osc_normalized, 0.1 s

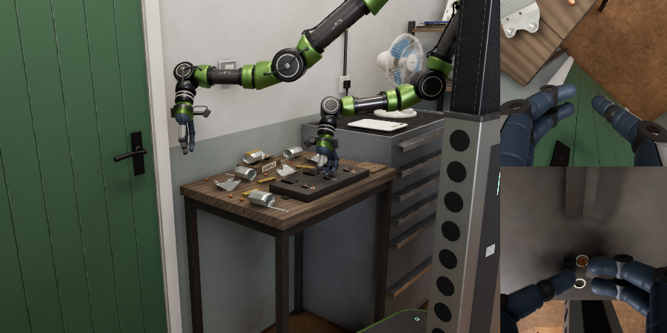R 327 207 42, -5 -12 -99, 39 -92 9, 13, tips 0 -16 129, 12 13 130, -12 14 130. L 494 680 183, 0 0 -100, -77 64 0, 17, tips 0 17 146, 12 -17 147, -12 -17 147. Base. Camera -890 1355 558, 80 -53 -28, -56 -83 -2

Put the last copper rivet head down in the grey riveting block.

[-0.001, -0.002, 0.006, 0.000, 0.000, 0.000, 0.81, 0.000, 0.000, 0.000, 0.000, 0.000, 0.000, 0.000, 0.000, 0.000, 0.000, 0.000, 0.000, 0.000, 0.000, 0.000, 0.72, 0.000, 0.000, 0.000, 0.000, 0.000, 0.000, 0.000, 0.000, 0.000, 0.000, 0.000, 0.000]
